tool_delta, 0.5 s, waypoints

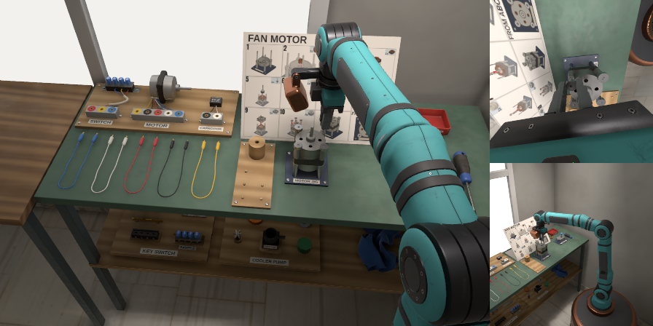R 194 727 789, 0 100 0, 3 0 -100, 19. Camera 882, -1 75 67, 100 1 0

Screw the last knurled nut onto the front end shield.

R500500508500500509481
